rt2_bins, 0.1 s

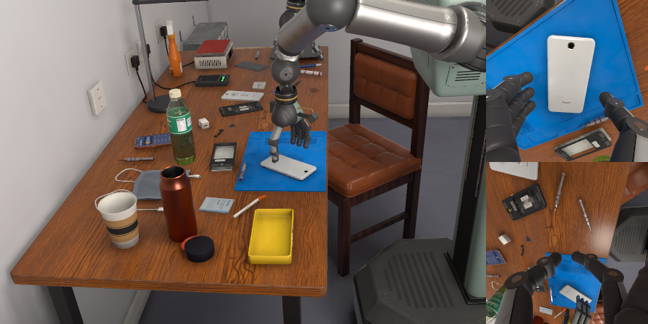R 468 -293 215, 17 0 -99, -99 1 -17, 13, tips 0 -17 145, 23 102 129, 0 14 147, -23 102 129. L 490 65 65, 1 0 -100, 64 77 0, 91, tips 0 56 145, 23 -54 147, 0 -53 147, -23 -54 147. Base. Camera 505 1360 770, 8 -87 -49, -100 -4 -8

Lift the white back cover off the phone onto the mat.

0 128 128 128 128 128 128 229 128 128 128 128 128 128 128 128 128 128 128 128 128 128 120 127 129 128 69 128 128 128 128 128 128 128 128 128 128 128 128 128 128 128
